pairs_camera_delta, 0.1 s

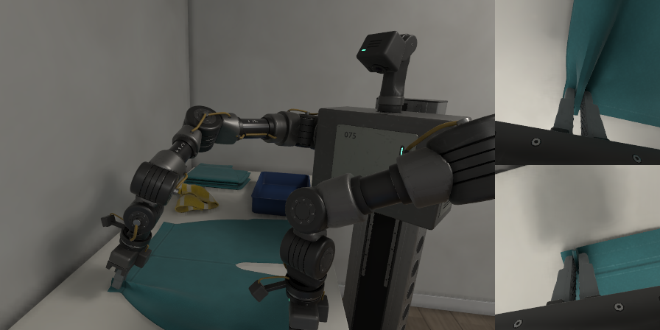R -317 287 731, -40 86 30, 14 -27 95, 6. L 98 350 568, -3 96 27, 13 -27 96, 10. Base. Camera 503, 3 -96 -27

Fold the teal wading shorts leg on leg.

R: position x=-1 y=-6 z=+0 rotation rx=+0.1 ry=+0.0 rz=+0.0 grip=-2 | L: position x=+0 y=-8 z=-1 rotation rx=+0.0 ry=+0.1 rz=-0.2 grip=-5 | base forward=+0 left=+0 turn_left=+0.0
